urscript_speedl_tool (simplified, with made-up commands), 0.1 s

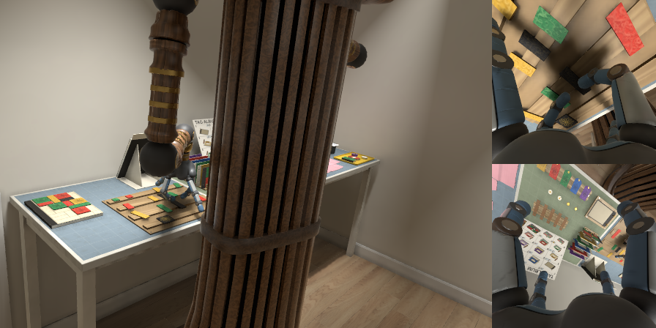R 76 224 1825, 0 100 0, -83 0 -56, 195, tips 0 -110 179, 109 0 179, 0 109 179, -109 0 179. L -214 631 1451, -3 100 2, 68 0 73, 29, tips 0 24 163, 145 0 159, 0 -25 163, -146 0 157. Base. Camera 1470, 3 29 96, 99 -11 0

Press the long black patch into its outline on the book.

right: speedl(in_tool([0.000, 0.000, 0.000, 0.00, 0.00, 0.00]), a=5)
right: rq_move(0)
right: set_thumb([0.000, 0.000, 0.000])
right: set_index([0.000, 0.000, 0.000])
right: set_middle([0.000, 0.000, 0.000])
right: set_ring([0.000, 0.000, 0.000])
left: speedl(in_tool([-0.005, 0.002, 0.007, 0.00, 0.00, 0.00]), a=5)
left: rq_move(217)
left: set_thumb([0.000, 0.000, 0.000])
left: set_index([0.000, 0.000, 0.000])
left: set_middle([0.000, 0.000, 0.000])
left: set_ring([0.000, 0.000, 0.000])
set_base([0.000, 0.000, 0.00])
